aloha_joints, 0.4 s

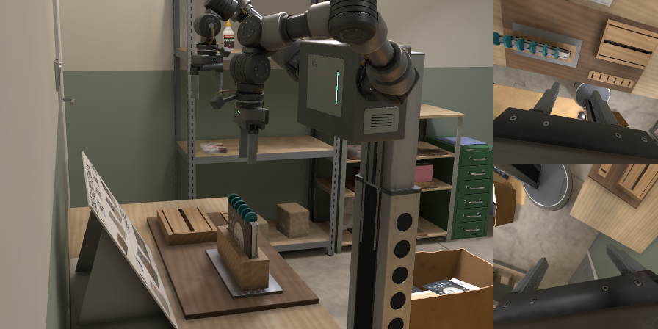R joints 137 31 -114 122 -72 35 -127, 430 -220 336, 0 0 -100, 82 57 0, 110. L joints 125 38 -122 110 -72 22 -28, 501 296 250, 1 0 -100, -10 -99 0, 60. Torso joints 779. Base. Camera 1042 1605 578, -37 -90 -24, -93 38 1
[2.182, 0.657, -2.121, 1.920, -1.263, 0.383, -0.481, 0.54, 2.387, 0.550, -1.982, 2.125, -1.249, 0.603, -2.221, 1.00, 0.779, 0.000, 0.000, 0.000]

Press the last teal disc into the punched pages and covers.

[2.201, 0.647, -2.089, 1.985, -1.267, 0.404, -0.403, 0.54, 2.387, 0.550, -1.981, 2.125, -1.249, 0.602, -2.221, 1.00, 0.779, 0.000, 0.000, 0.000]
